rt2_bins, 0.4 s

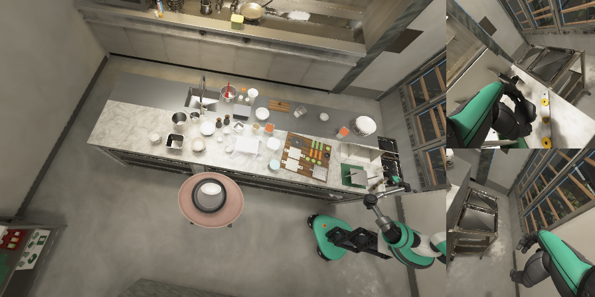R 461 -361 355, -1 0 -100, 92 -39 -1, 43, tips 15 18 124, 24 76 125, 6 76 125, -10 41 66, -21 39 60. L 554 8 178, 0 0 -100, -99 14 0, 48, tips 15 -13 125, 24 -76 125, 6 -75 125, -10 -43 55, -22 -42 51. Base. Camera -342 1547 1925, 37 7 -93, 31 -95 5

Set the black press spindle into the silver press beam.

0 128 128 128 128 128 128 141 128 128 128 128 128 128 128 128 128 128 128 128 128 128 128 127 129 96 126 129 128 167 128 128 128 128 128 128 127 127 129 128 128 128 128 128 128 128 128 128
